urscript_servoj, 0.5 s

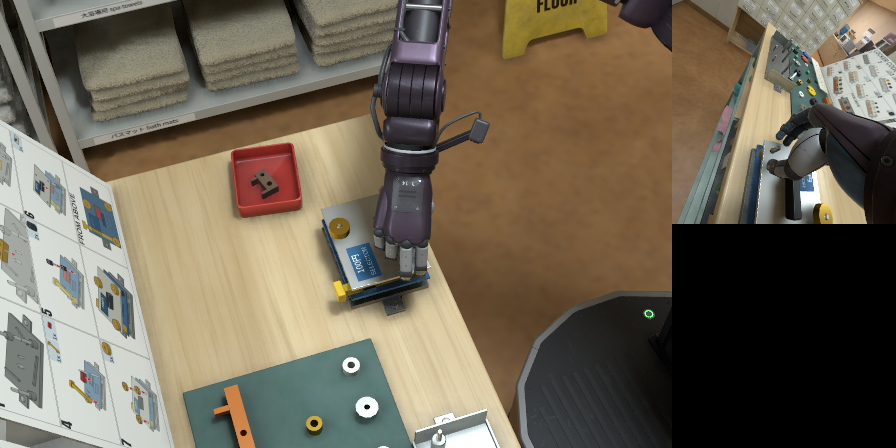R joints 114 44 -120 111 105 -36 -5, 474 -64 912, 0 0 -100, 45 89 0, 27, tips 13 19 104, 20 59 105, 5 58 105, -8 34 55, -18 33 50. Torso joints 567. Base. Camera 766 552 1923, -18 -56 -81, -94 34 -3
servoj([1.9944, 0.7709, -2.0949, 1.9407, 1.8303, -0.6226, -0.0793])
rq_move(168)
set_thumb([0.013, 0.019, 0.104])
set_index([0.020, 0.059, 0.105])
set_middle([0.005, 0.058, 0.105])
set_ring([-0.008, 0.034, 0.055])
set_little([-0.018, 0.033, 0.050])
set_torso([0.567])
set_base([0.000, 0.000, 0.0000])

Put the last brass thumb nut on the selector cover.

rq_move(220)
set_thumb([0.013, 0.025, 0.104])
set_index([0.020, 0.049, 0.105])
set_middle([0.005, 0.049, 0.105])
set_ring([-0.008, 0.033, 0.055])
set_little([-0.017, 0.033, 0.049])
